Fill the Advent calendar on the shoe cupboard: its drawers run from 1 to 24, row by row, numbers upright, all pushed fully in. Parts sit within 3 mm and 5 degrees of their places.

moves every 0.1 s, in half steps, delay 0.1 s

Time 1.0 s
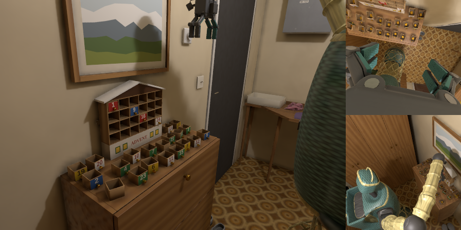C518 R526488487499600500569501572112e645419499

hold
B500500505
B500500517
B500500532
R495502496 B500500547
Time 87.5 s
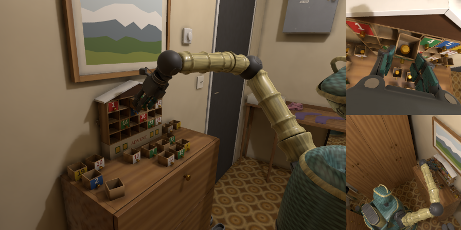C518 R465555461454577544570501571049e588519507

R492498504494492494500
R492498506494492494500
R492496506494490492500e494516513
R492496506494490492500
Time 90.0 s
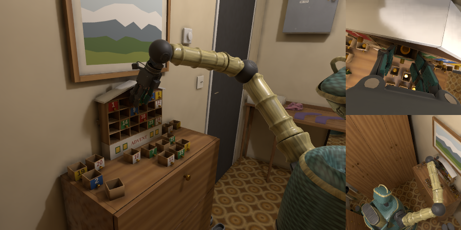C518 R460552468460587529560500580049e585524511

hold
hold
hold
R504502495
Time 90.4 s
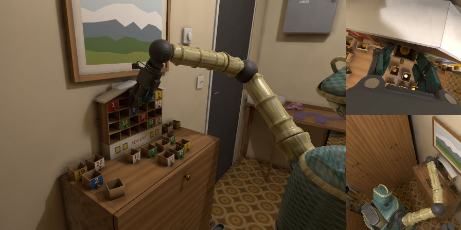C518 R460552468460587529559500581061e585524511

R518506485e506502506
R527510477e510500508
R521508480501502503500e511498506
R512504489
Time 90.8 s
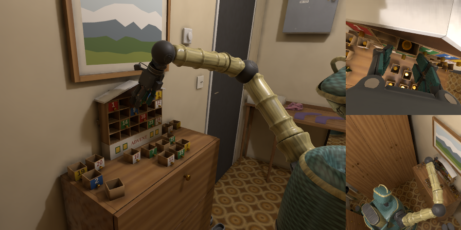C518 R463553465460587529559500581061e586524512

hold
R503500499
R501500498498500499468
hold
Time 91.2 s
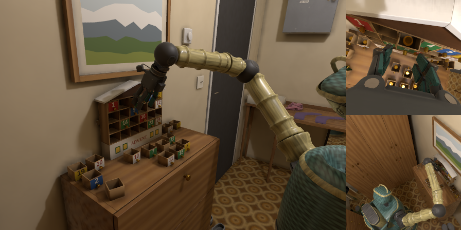C518 R465554464459586530560500580061e587524512

hold
hold
hold
R492498504
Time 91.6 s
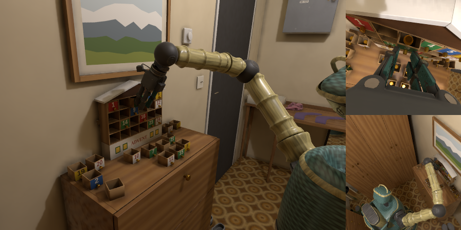C518 R465554464459587529560501580029e587524513

R481500513
R475500517
R475500519
R483500513
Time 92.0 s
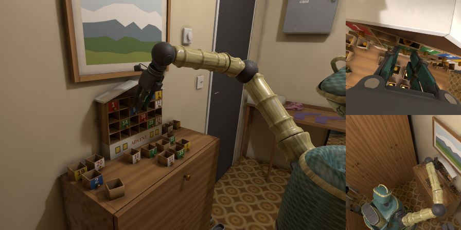C518 R462554466460587529560501580029e585524512

R490500505
hold
R495500503502498501500
hold
